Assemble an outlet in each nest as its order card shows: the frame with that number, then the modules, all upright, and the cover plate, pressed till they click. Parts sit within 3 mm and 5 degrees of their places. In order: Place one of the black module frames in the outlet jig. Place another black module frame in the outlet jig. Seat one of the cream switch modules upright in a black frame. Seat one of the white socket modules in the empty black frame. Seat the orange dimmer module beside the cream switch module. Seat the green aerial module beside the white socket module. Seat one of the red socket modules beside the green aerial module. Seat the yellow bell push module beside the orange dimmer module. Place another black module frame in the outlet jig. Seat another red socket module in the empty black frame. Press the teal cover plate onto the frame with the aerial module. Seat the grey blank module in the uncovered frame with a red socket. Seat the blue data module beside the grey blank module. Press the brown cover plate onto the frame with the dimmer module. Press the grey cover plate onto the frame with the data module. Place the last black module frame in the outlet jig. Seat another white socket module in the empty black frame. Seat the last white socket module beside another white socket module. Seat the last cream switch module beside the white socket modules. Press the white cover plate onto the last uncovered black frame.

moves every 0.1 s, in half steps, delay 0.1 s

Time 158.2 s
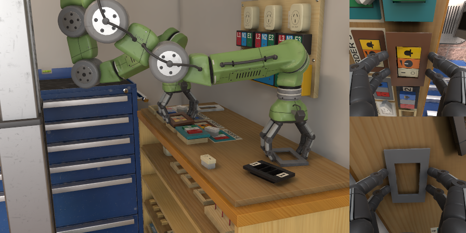C514 R571586496500600500401500489069t518458647i518543647m482543646r482458647e494522489 L500579574505600507405507471069t518543647i518458647m482458647r482543647e424541579

L500504502490500508500
L500504500492500506500t500493499i500510499m500510499r500489499
L499506498t500498500i500503500m500504500r500496500
L498508500498500501500t500501500i500499500m500499500r500501500
L496506499t500501500i500499500m500499500r500501500
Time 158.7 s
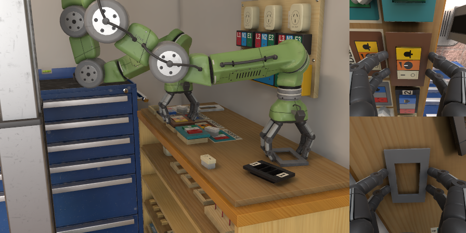C514 R571586496500600500401500489069t518458647i518543647m482543647r482458647e494522489 L500581573499600500404499471070t518544647i518457647m482458647r482544647e427541579

Lt500502500i500498500m500498500r500502500
Lt500502500i500498500m500498500r500502500
Lt500503500i500497500m500497500r500503500
hold
Lt500503500i500496500m500496500r500503500
Lr500502500
Lt500501500i500498500
L500496500
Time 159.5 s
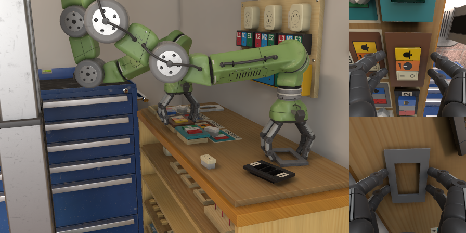C514 R571586496500600500401500489069t518458647i518543647m482543647r482458647e494522489 L500581573499600500404499471082t518549647i518451647m482452647r482549647e427541579

L498488501
L498482501t500496500i500503500m500503500r500497500
L498484500t500491500i500508500m500509500r500492500
L498490500t500488500i500512500m500512500r500488500
Li500512500m500512500r500488500
